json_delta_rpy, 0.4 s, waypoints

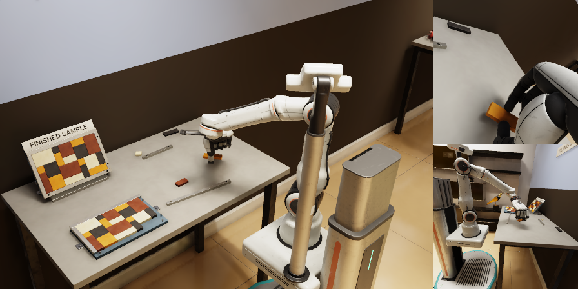R 517 40 900, 7 -8 -99, 64 -76 11, 9, tips 24 44 154, 25 85 156, 9 63 89, -14 61 79, -31 59 72. Base. Camera -754 1153 1982, 64 -57 -52, -66 -75 2

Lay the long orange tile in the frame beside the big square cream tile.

{"arm": {"position": {"x": -53.9, "y": 143.3, "z": 7.3}, "rotation": {"roll": -1.8, "pitch": -1.7, "yaw": 17.8}, "grip": 0.00, "thumb": {"thumb_x": 1.1, "thumb_y": 9.9, "thumb_z": -4.1}, "index": {"index_x": 1.9, "index_y": -8.8, "index_z": -4.7}, "middle": {"middle_x": 0.0, "middle_y": -0.6, "middle_z": 0.3}, "ring": {"ring_x": -0.4, "ring_y": -0.3, "ring_z": 0.1}, "little": {"little_x": 0.7, "little_y": -0.4, "little_z": 0.5}}}
